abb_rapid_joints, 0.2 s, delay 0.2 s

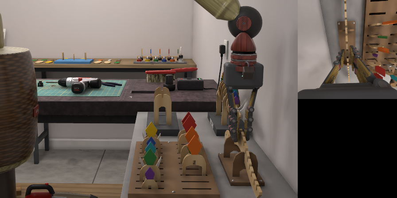R joints 17 61 17 51 0 52 -105, 780 -226 83, 0 0 -100, -100 4 0, 18. Torso joints 414. Camera 527 -1311 382, 2 98 -19, 100 -2 0
MoveAbsJ [16.9,60.5,16.6,50.7,0.2,51.6,-104.9], vmax, fine, tool0;
g_MoveTo 18.0;
Set_torso [413.8];

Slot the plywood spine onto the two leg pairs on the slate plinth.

MoveAbsJ [16.9,61.0,16.3,50.3,0.2,52.2,-105.1], vmax, fine, tool0;
g_MoveTo 0.0;
